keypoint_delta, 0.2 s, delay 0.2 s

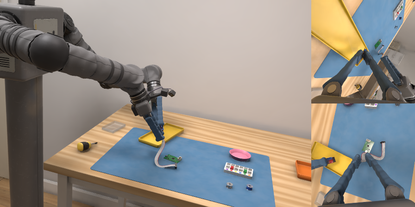R 62 461 1064, 50 86 10, 4 9 -100, 16. L 67 480 1234, 21 73 -65, 21 -69 -70, 3. Camera 548, 3 30 95, 99 -10 0

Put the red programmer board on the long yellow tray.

R505548498490505496499499529 L501528504498504503500498497
